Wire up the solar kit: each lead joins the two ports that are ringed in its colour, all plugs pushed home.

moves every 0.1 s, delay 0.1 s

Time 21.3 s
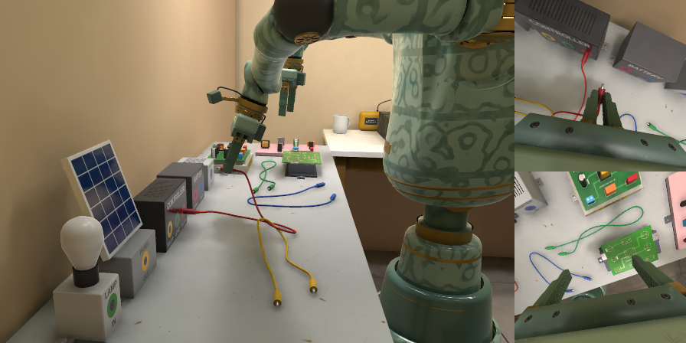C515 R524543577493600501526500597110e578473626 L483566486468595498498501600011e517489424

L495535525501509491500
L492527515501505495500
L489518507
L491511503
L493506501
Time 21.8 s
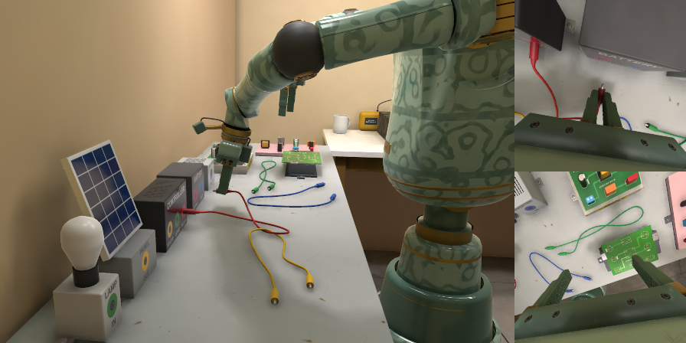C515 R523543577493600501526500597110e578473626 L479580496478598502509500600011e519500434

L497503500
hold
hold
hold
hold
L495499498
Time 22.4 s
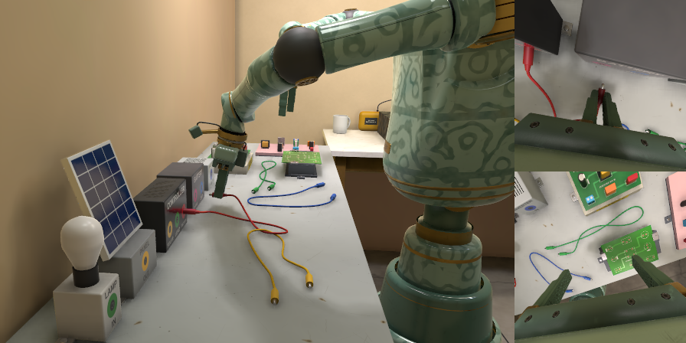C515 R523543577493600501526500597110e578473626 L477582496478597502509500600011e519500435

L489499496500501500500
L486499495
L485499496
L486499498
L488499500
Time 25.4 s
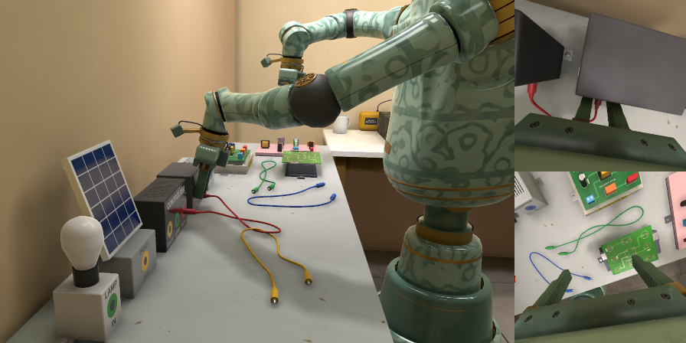C515 R524543577493600501526500597110e578473626 L467582494476597501509501600025e528521441

Le515519511
L497498501e515517514
Le515516517
Le515514518
L497497502e515511519
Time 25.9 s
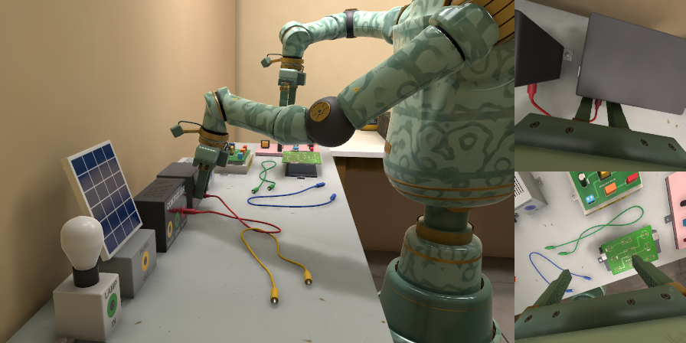C515 R524543577493600501526500597110e578473626 L467582494477597502510500600025e536531448

L498493501e510507513
L500487501
L504480496500499502500
L510477489500496502500
L517482476500488502500
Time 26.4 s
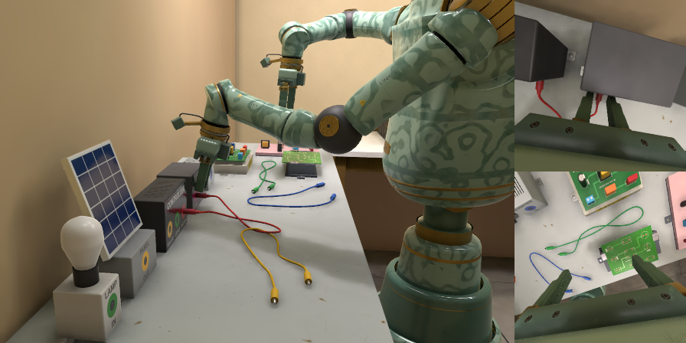C515 R523543577493600501526501597110e578473626 L469575492476597502507500600025e541535451

L521488465500479502500
L525492455500473502500
L529493448499470502500
L531494444499469503500
L532495443498468503500
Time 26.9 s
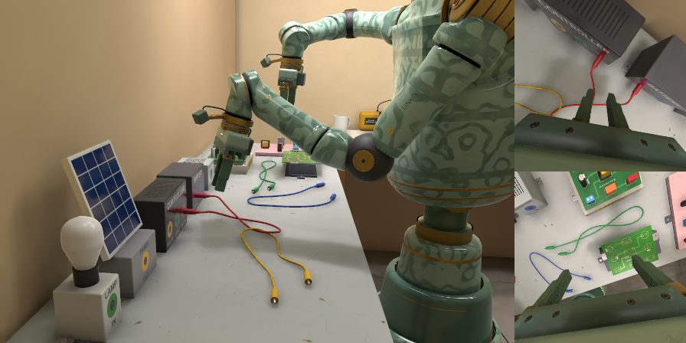C515 R523543577493600501526501597110e578473626 L483571468473596489461499592025e558548448

L533497443498469502500e534514502
L533500443498469501500e529512496
L533503443497469501500e526511492
L534505443497468501500e524510489
L534507444497468501500e523508488
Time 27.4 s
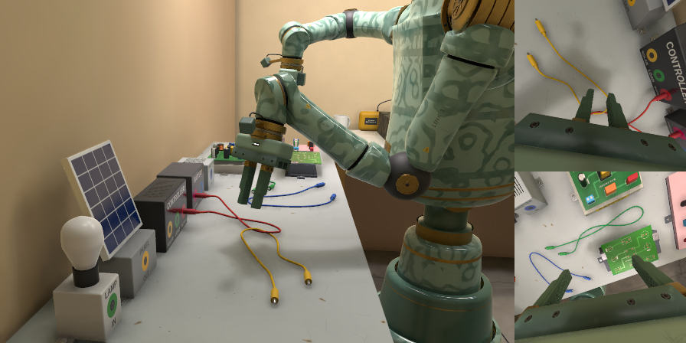C515 R523543577493600501526501597110e578473626 L501571439481594472417500556025e574555446

L533508444497469501500e522506490
L531509449497472500500e519505491
L528508456497475500500e515503492
L522506466498481500500e511502494
L515503476498487500500
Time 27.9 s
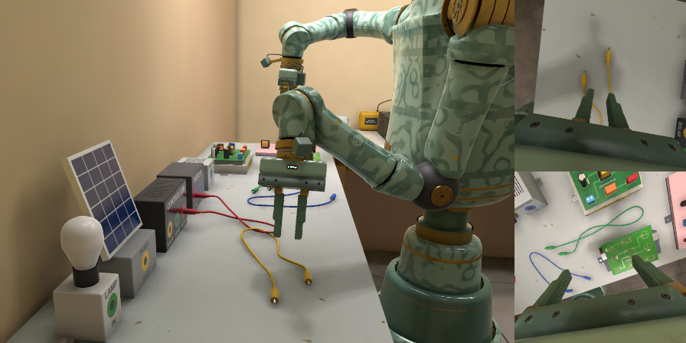C515 R524543577493600501526501597110e578473626 L517575414495593463401500513025e584558441

L509502485498491500500
L506501491499494500500
hold
L501500499
hold
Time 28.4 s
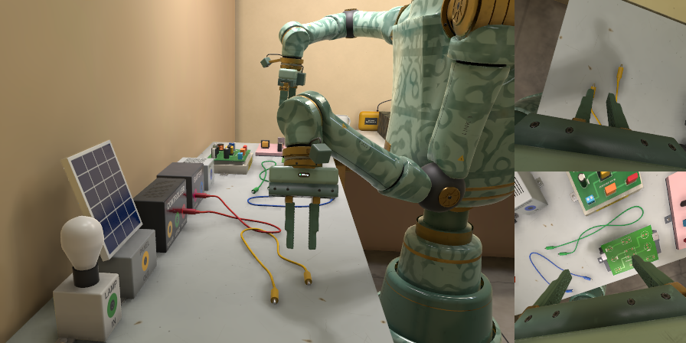C515 R524543577493600501526500597110e578473626 L520576410499592461400500503025e585558441

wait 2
L503504500
L506510500500499500500
L508517499e514502494
L508521500500499500500e516502491
L506521500
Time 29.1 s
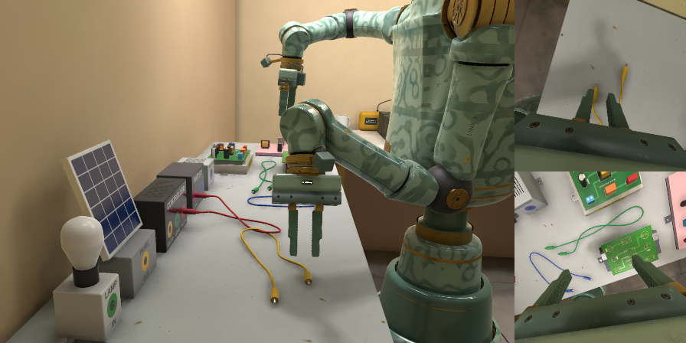C515 R524543577493600501526500597110e578473626 L523582410499592461400500502025e590559438

L503518500
L501513500
L500509500
hold
hold
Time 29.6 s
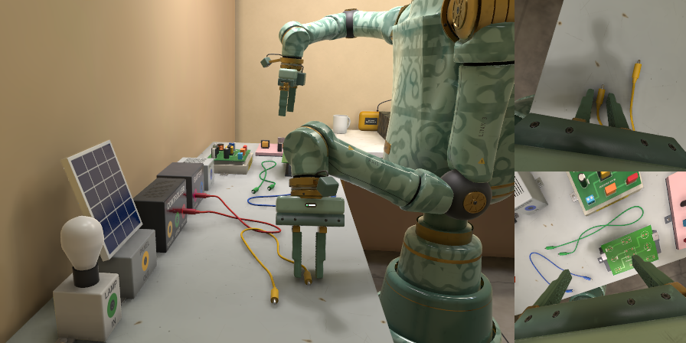C515 R524543577493600501526500597110e578473626 L523589410500592460400500502025e593559433

hold
L501500500501500500476
hold
hold
L500499500
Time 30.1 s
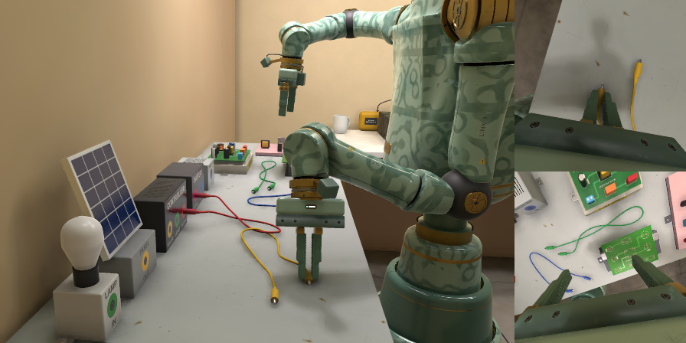C515 R524543577493600501526500597110e578473626 L524589410500592461400500502010e593559434

hold
hold
L500500500
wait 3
L500493500
L499486501
L495480503499502500500
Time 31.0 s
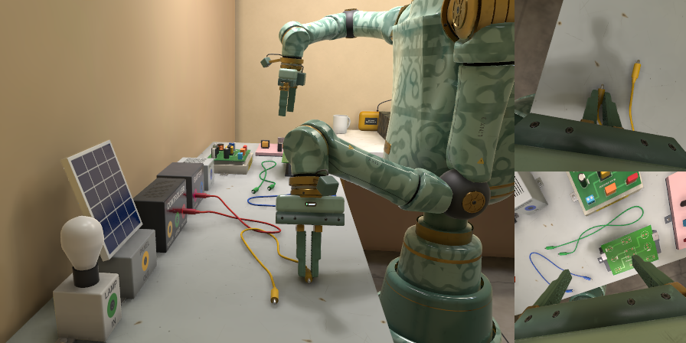C515 R524543577493600501526500597110e578473626 L523586410499592462400500502010e592559436

L491477506499507500500
L485479509500516500500e490499497
L481483512500525500500e492500484
L476484515500530501500e490500480
L473484518500532501500e486499481
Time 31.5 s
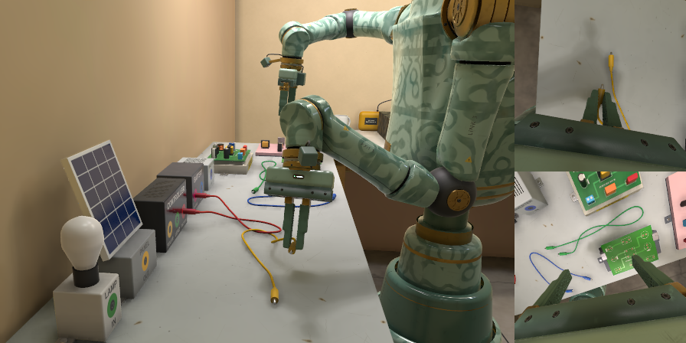C515 R524543577493600501526500597110e578473626 L514576415486592463407500536010e586558433

L471486520500532500500e482497479
L470489521500532500500e480496475
L470493522501532501500e479493470
L470497523501532501500e479491466
L469502524501533501500
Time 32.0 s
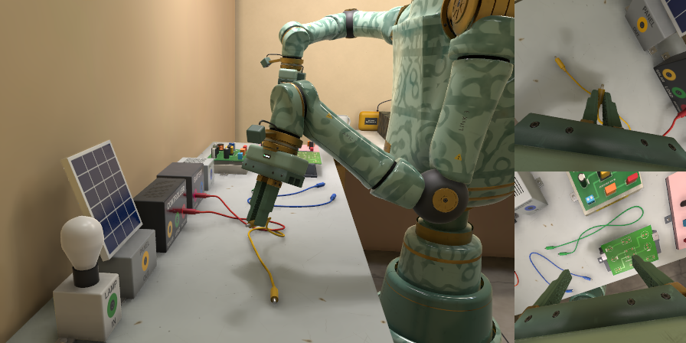C515 R524543577493600501526500597110e578473626 L498571427468592477443501582010e575555419

L468507525501533500500
L467509525501533500500
L468510524501531501500
L474509520501527502500
L480508514501522501500
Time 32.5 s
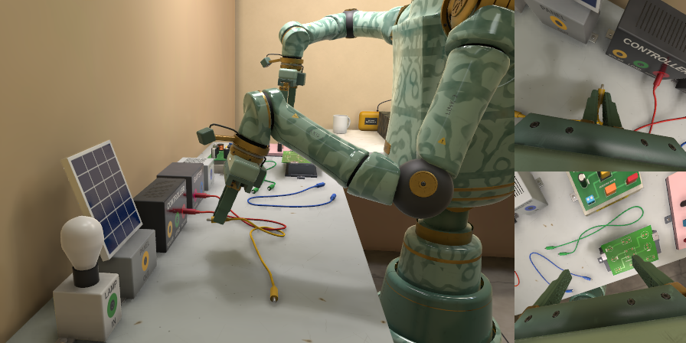C515 R523543577493600501526500597110e578473626 L481576439461592499497500600010e563548408

L481510510500513501500
L481511507
L486509504
L492506502
L496502501
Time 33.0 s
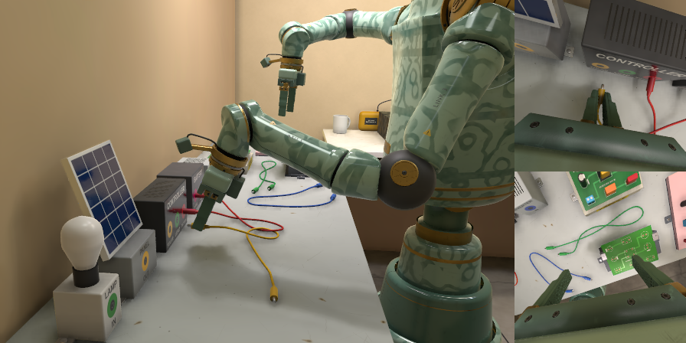C515 R523543577493600501526500597110e578473626 L472581442461592503509500600010e557546410

L499500500
hold
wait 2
L496500497500500499500
L492501495
L488500495501501499500
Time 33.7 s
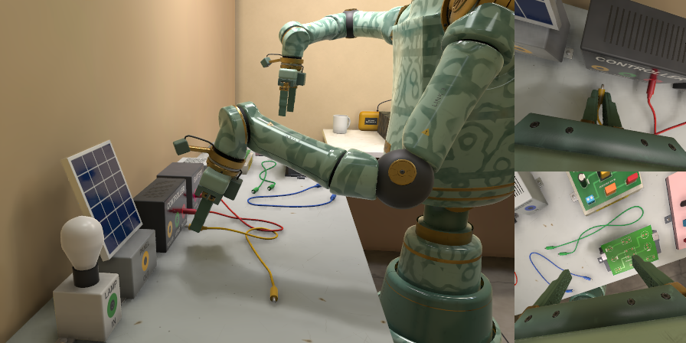C515 R524543577493600501526500597110e578473626 L471581441462592503509500600010e556545410

L487500496
L488500498500500499500
L489499500
L489499501500500501500
L487499501500500502500
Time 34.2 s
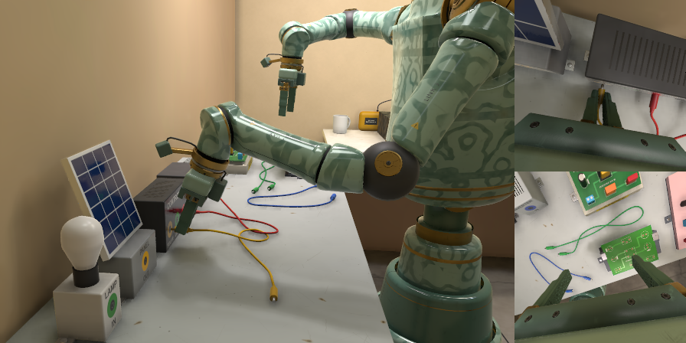C515 R524543577493600501526500597110e578473626 L465582440464593504510499600010e551542412

R500500500 L485498501500500503500
L483498501
L485498501500499504500
L485498501
L485498501
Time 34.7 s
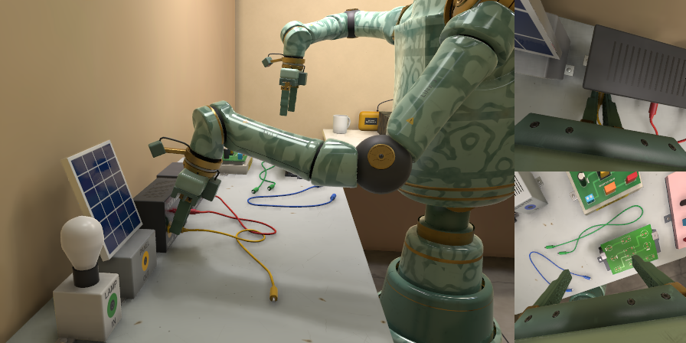C515 R524542577493600501526501597110e578473626 L463582440464593503509500600011e549541413

hold
hold
hold
L493499500
L499500500501500504514
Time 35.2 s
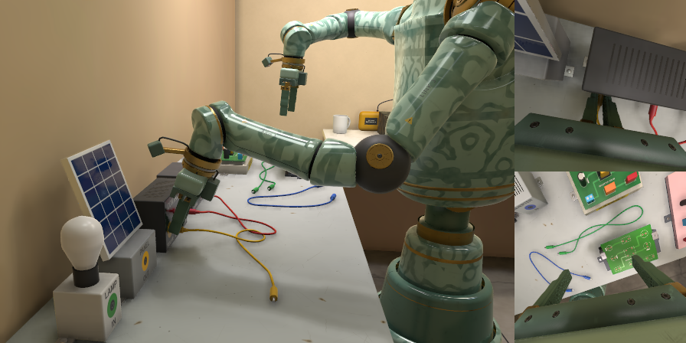C515 R524543577493600501526501597110e578473626 L462582440464593503509500600011e549541413

L500500500
hold
L499500498
L499499498
L502495499
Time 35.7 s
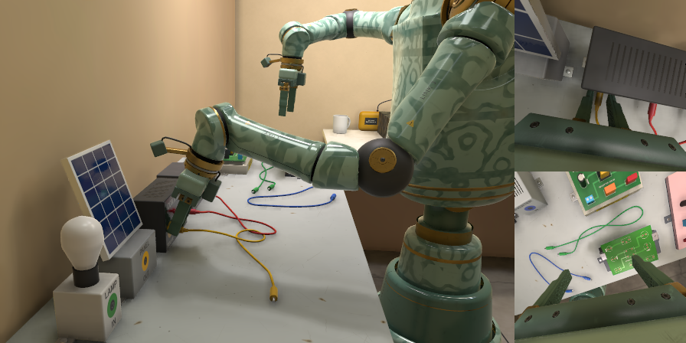C515 R523543577493600501526500597110e578473626 L462582441461592504510500600025e550542412

L505489498
L511484494500498500500
L516481489500495500500
L519485484500486498500
L519491480501476497500
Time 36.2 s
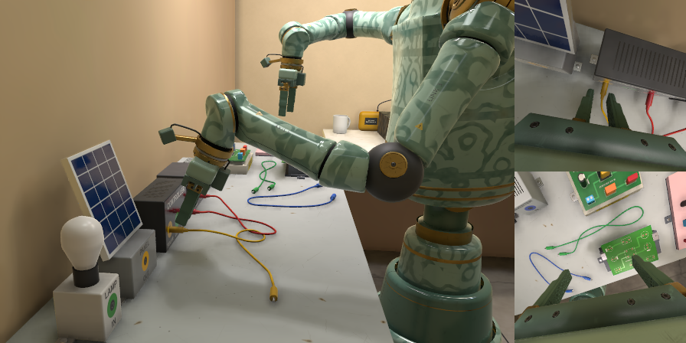C515 R524543577493600501526500597110e578473626 L469574436461592500499500600025e554543409

L521494476501471496500
L525495472501470496500
L526496471501470496500
L527498471501470496500
L527500471501469496500
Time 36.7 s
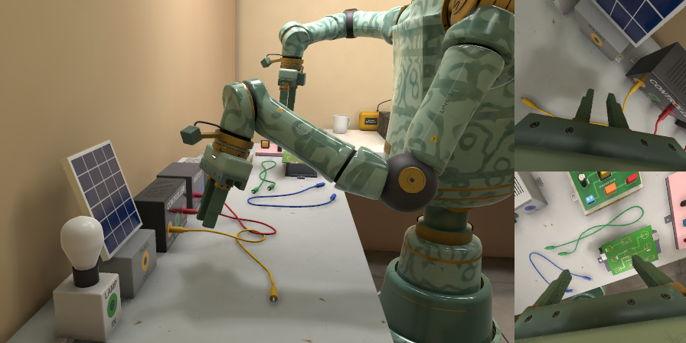C515 R524543577493600501526500597110e578473626 L482571422471594484448499585025e561549413

L527502471502469496500e512509517
L527504472502469496500e511508519
L526505472502469497500
L527507473502470497500
L526508474503471497500
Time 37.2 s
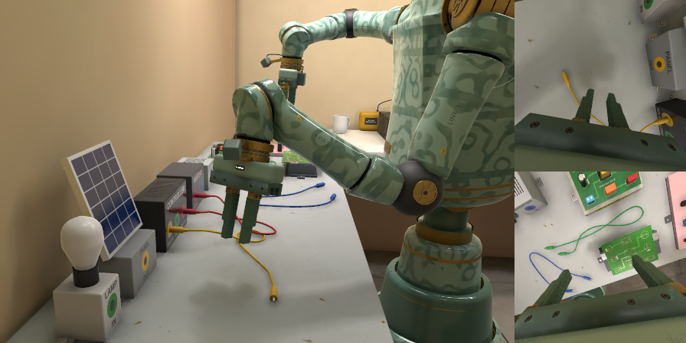C515 R524543577493600501526500597110e578473626 L496573407488596477410499545025e567553423

L524508476502473498500
L520506480502478499500
L515505486501484499500
L510503491501489499500e501501503
L506502494500493499500
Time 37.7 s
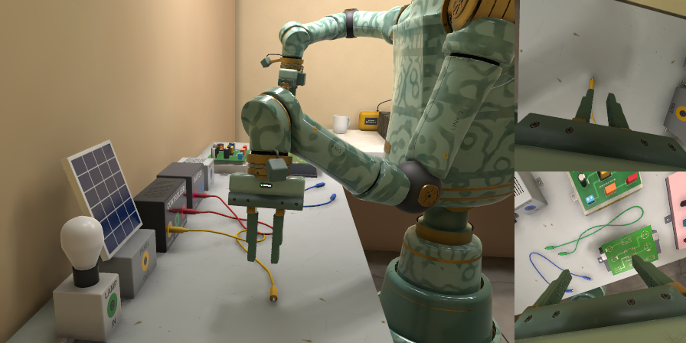C515 R524543577493600501526500597110e578473626 L505577398498598478400500510025e569555429

L503501496500496500500
L501500498500498500500
hold
hold
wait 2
L503504500
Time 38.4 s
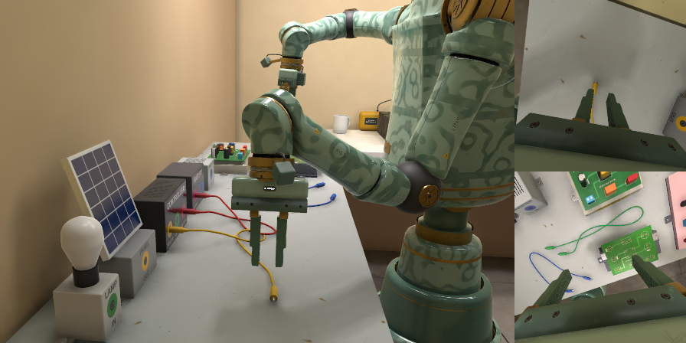C515 R524543577493600501526500597110e578473626 L506577397499597478400500506025e569555429

L505510500500499500500
L507516499
L507521499500499500500
L505521500e516502482
L503517500
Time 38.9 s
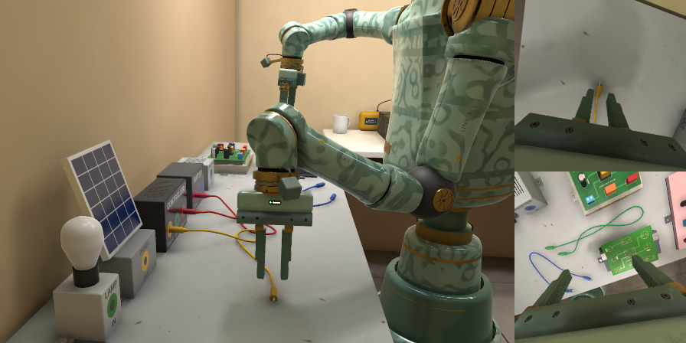C515 R524543577493600501526501597110e578473626 L509585397499597477400500504025e576556423

L501512500
L501508500
hold
hold
L500500500
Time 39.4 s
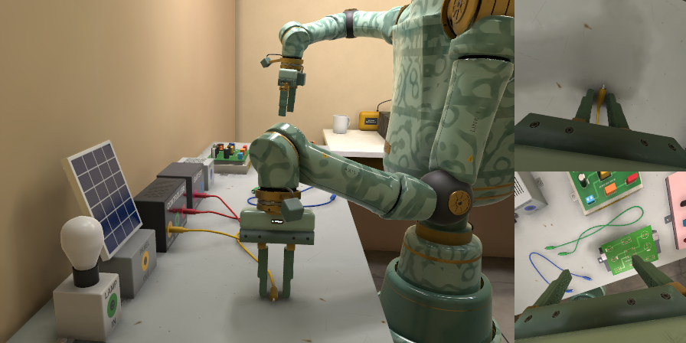C515 R524543577493600501526500597110e578473626 L509589397499597477400500504025e578556420

L500500500500500500476
hold
hold
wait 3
L500493500
L499487500
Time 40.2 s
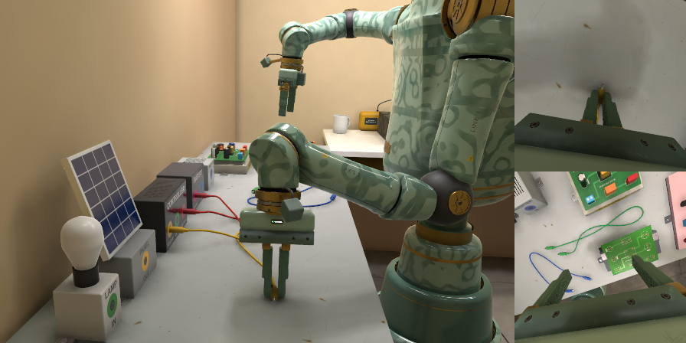C515 R524543577493600501526500597110e578473626 L509589397499597477400500504010e578556421

L495481501500502500500
L492477502500507500500
L489480503500516500500e489497498
L487485504500524500500e495497485
L484487505500529500500e495495480
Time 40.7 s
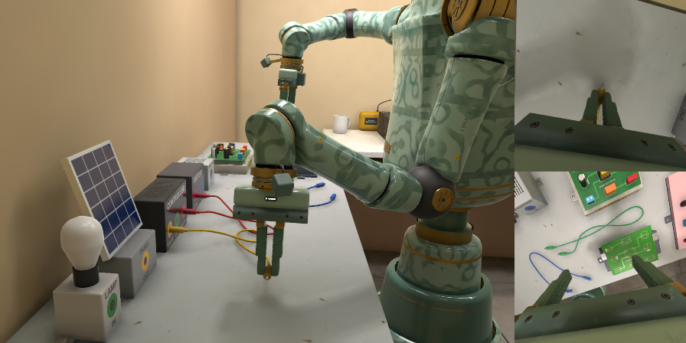C515 R523543577493600501526500597110e578473626 L505580398496597478402500521010e573555422

L481486506500531501500e492494479
L479488507500532501500e491492476
L478491508500532501500e490490475
L478494508501531500500e489489475
L478497508501531500500e489488477
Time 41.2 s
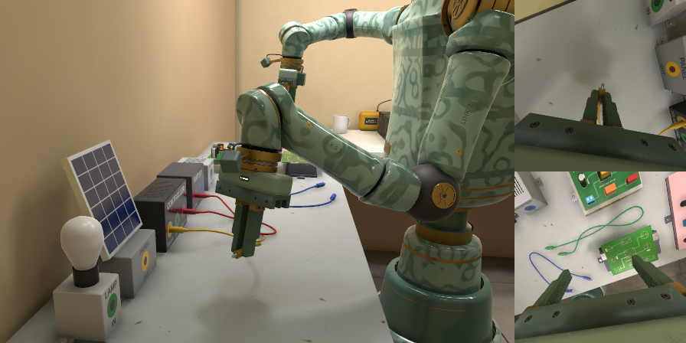C515 R523543577493600501526501597110e578473626 L494574402484597484430500572010e567550409

L476501509500532501500e489488481
L476505509500532502500
L476507509500532501500
L477507508500531501500
L480507507501527501500
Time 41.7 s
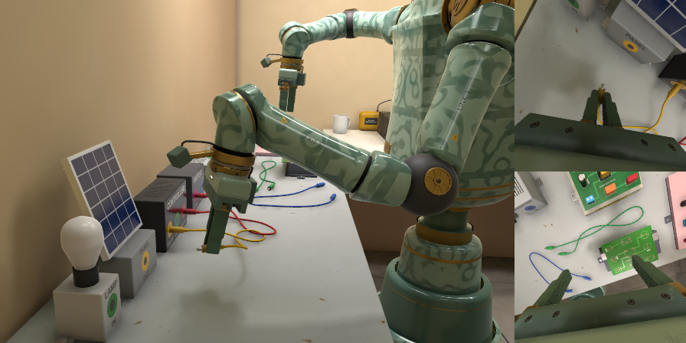C515 R524543577493600501526500597110e578473626 L481576406479598496483500599010e560544401

L483507506501521501500
L483509504500512501500
L483510503
L487509503
L492506501
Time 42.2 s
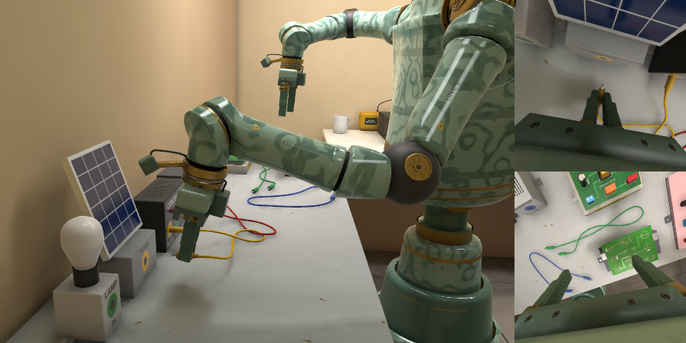C515 R523543577493600501526500597110e578473626 L471581409478598502509500600010e554541403

L497502500
hold
hold
hold
hold
L495499498500501499500
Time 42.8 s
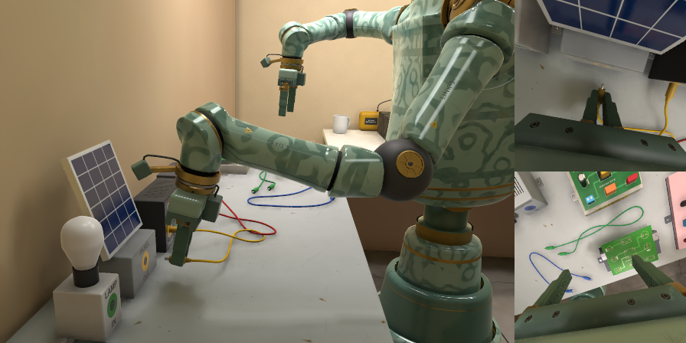C515 R523543577493600501526500597110e578473626 L470582409478597502509500600010e553540403

L490499496
L488499496499500499500
L488499497499500499500
L488498499
L488498500
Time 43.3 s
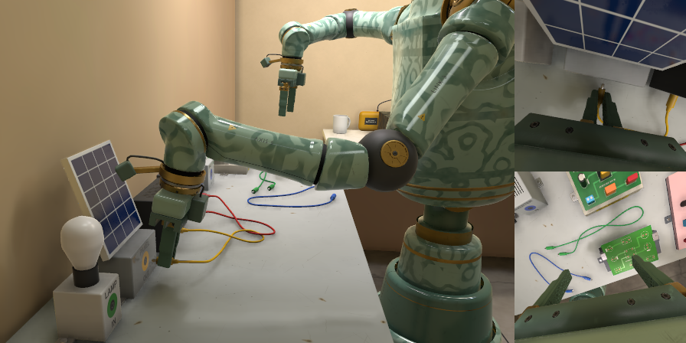C515 R523543577493600501526500597110e578473626 L464582407480598502509500600010e547536405

L488499500
L487499501500500502500
L485497502
L484497502500500504500
L485497501
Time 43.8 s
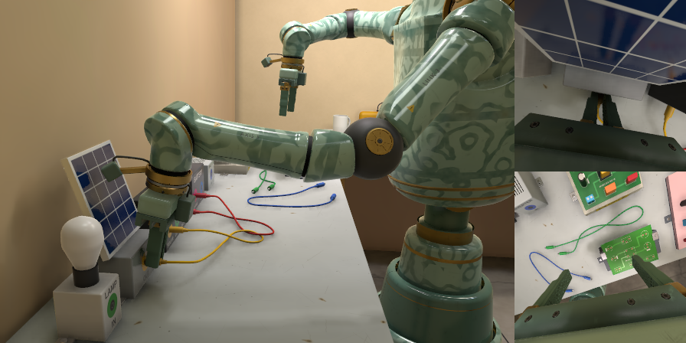C515 R524543577493600501525501597110e578473626 L460582407481598502510500600010e542533407

L485497501
hold
hold
hold
R499502498501503500460 L493498501
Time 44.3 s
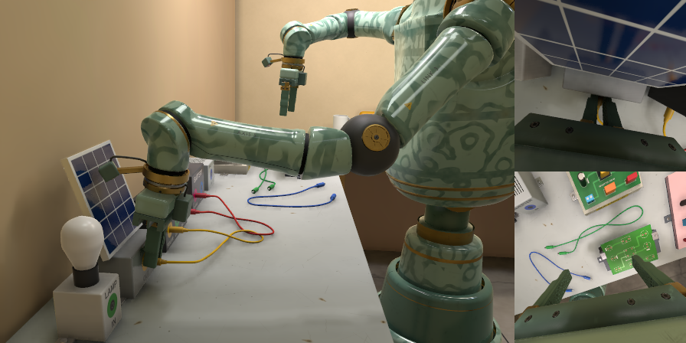C515 R524543577493600501526501597110e578473626 L460582407482598502510500600010e541532408

R500505497501507500460 L498499501501500505514
R502508494500513501460 L499499501
R505511491500520501460 L499499497
R508513487501525502460 L500495498
R510516485501529502500 L502488498500500501540
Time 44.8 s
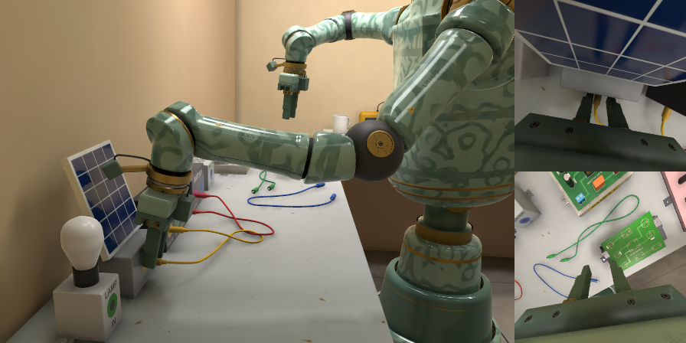C515 R526548574492600505553500585025e575475625 L460581408478598502510500600024e544534406

R511517485501532502500 L511477501500501500540
R511517486501532502500e482507491 L522470505500502499526
R511517486502532501500 L536468509500503497500
R512517485502532501500 L547468513500505495500
R512517485502532501500 L552468514499506495500e520504476
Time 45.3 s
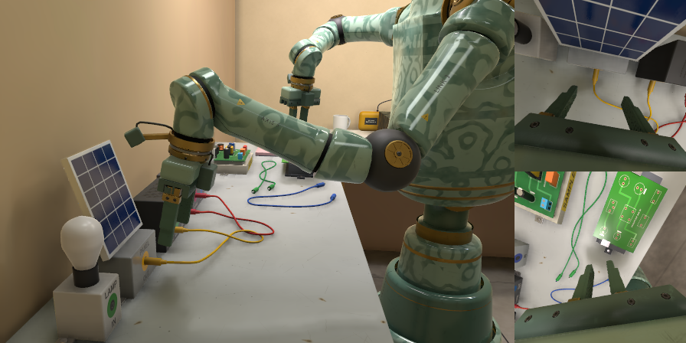C515 R532557566495599513591499541025e565480620 L474566411481598503514500599081e551538403

R512516485502532501500 L552467515499506495500e517482449
R512516485502532501500 L554469515499507494500e513461437
R512516484502532501500 L555470514500507493500
R512518485501532500500 L551473513500505493500
R512518485501531499500 L543477512500504493500
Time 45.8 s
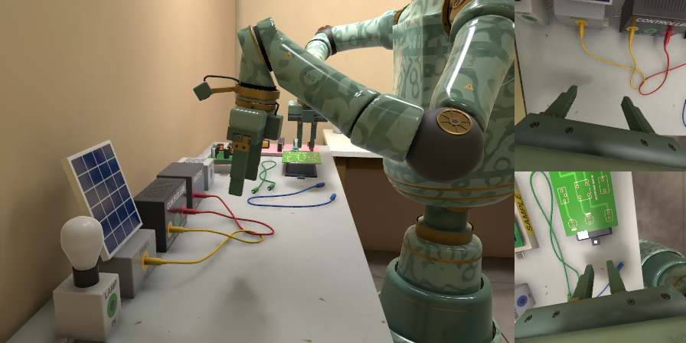C515 R539566557503598518598500482025e556490614 L500549419488599502525501597081e559523377

R512517485502532499500 L532482509500504495500
R512516484502531499500 L523487505500503497500
R511515485502528499500 L515491503500502497500
R510513488501524499500 L509494502
R507509492501518500500 L504497502
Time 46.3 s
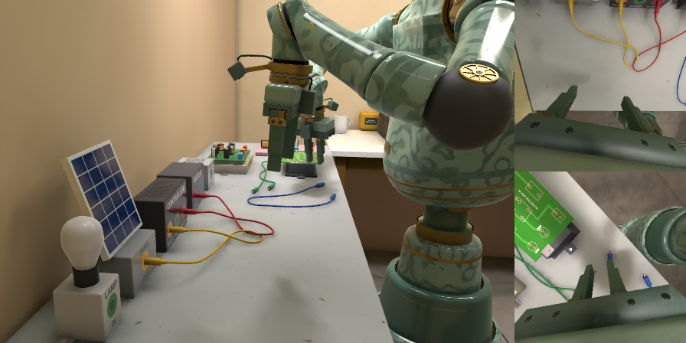C515 R545575550515597517575500434025e553501608 L511543423493600502530500596081e559513371

R505506494500512500500 L502499501
R503504496500507500500
R502502498500504500500
R501500499500502500500
hold
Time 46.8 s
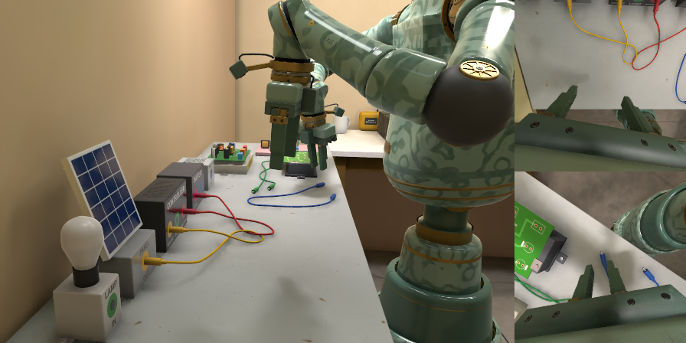C515 R546577548517597515565500424025e554504607 L511543423494600502530500596081e559513371

hold
R500500500
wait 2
R501505499
R502510499
R503517499
R503521499
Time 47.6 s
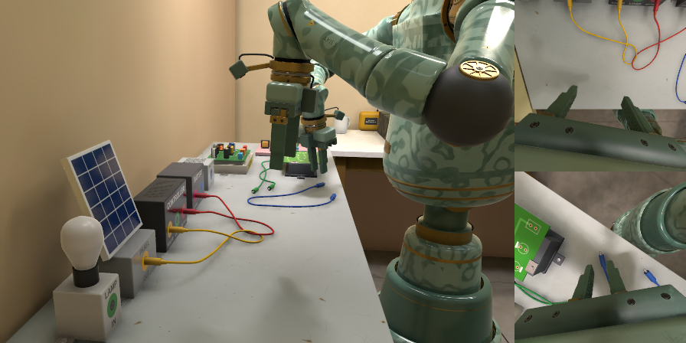C515 R547581547517597515566500424025e554507606 L511543423494600502530500596081e559513371

R502521499
R501517499
R501512500
R500507500
R500504500
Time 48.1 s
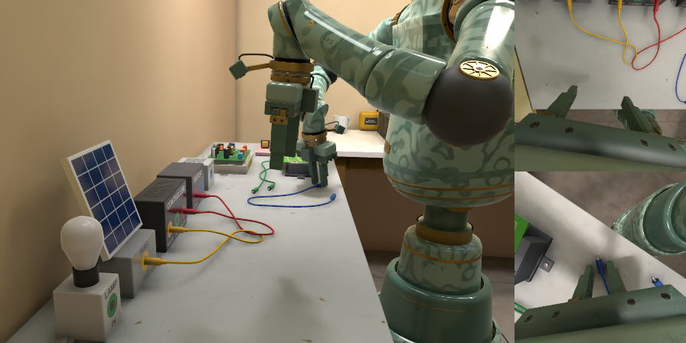C515 R547590547517597515566500424025e555511605 L511543423494600502530500596081e559513371

hold
hold
R500499500500500500476
hold
hold
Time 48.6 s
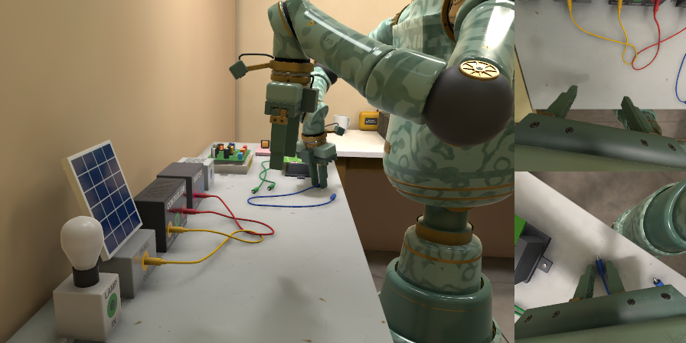C515 R547590547517597515566500425011e555511604 L511543423494600502530500596081e559513371

hold
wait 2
R500493500
R499487500500499500500
R495481499500497500500
R490478499500494500500
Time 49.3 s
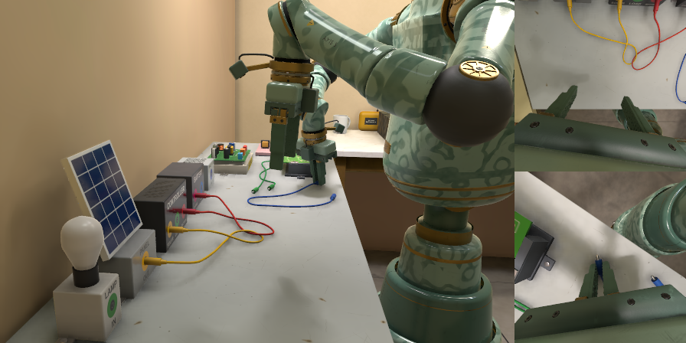C515 R547587547517597515567500425011e554509605 L511543423494600502530500596081e559513371

R487481499500485500500
R485487499500476500500
R481488498500471500500
R476487498500469500500
R474487497500468500500
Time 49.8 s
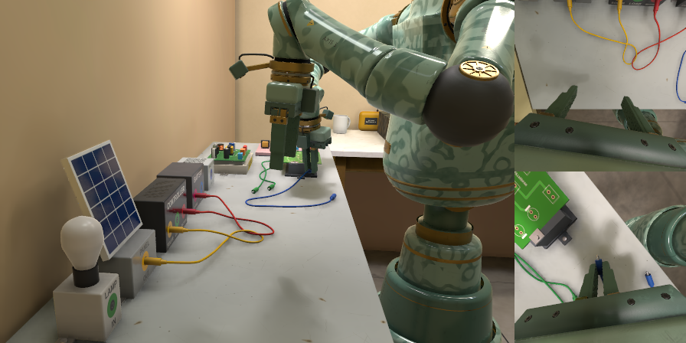C515 R538578546510597520590500456011e546499601 L511543423494600502530500596081e559513371

R473487497500468500500
R472489497500468500500
R473491497500468500500
R472493497500468501500
R472495496500468501500
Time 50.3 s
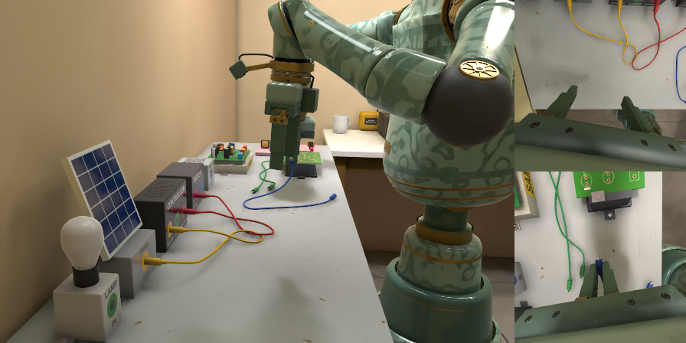C515 R523572545497597522599500515011e541489596 L511543423494600502530500596081e559513371

R471497496500468500500
R470499495500468500500
R469502495500468501500
R469505495500469501500
R469507495500469500500
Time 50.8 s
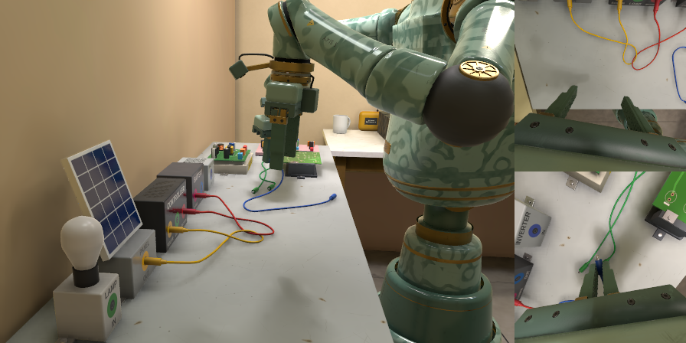C515 R506572542485597517573500568011e538485592 L511543423494600502530500596081e559513371

R469507495500468500500
R470507495500468501500
R472507495499469501500
R477507496499473500500
R481507497500479500500
